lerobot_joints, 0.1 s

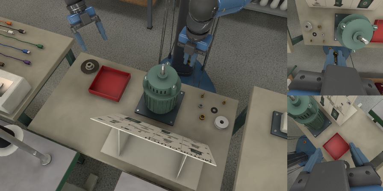R joints 45 -1 111 32 -109 -83, 394 -372 303, 33 37 -87, 75 -67 0, 80. L joints -32 10 104 0 -114 14, 427 -1 313, 1 0 -100, -31 -95 0, 12. Torso joints 844. Base. Camera 938 -45 914, -49 -13 -86, -20 98 -3
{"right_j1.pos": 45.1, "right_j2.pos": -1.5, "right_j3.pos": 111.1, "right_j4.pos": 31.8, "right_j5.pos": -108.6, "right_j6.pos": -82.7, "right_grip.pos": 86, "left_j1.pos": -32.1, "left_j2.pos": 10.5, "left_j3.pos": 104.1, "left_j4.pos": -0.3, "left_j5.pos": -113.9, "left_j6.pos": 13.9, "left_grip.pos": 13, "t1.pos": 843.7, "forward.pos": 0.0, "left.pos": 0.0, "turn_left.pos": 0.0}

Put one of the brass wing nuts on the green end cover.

{"right_j1.pos": 45.1, "right_j2.pos": -1.5, "right_j3.pos": 111.1, "right_j4.pos": 31.9, "right_j5.pos": -108.7, "right_j6.pos": -82.7, "right_grip.pos": 86, "left_j1.pos": -36.6, "left_j2.pos": 16.7, "left_j3.pos": 95.7, "left_j4.pos": 0.0, "left_j5.pos": -112.3, "left_j6.pos": 21.0, "left_grip.pos": 0, "t1.pos": 843.8, "forward.pos": 0.1, "left.pos": 0.1, "turn_left.pos": 0.0}
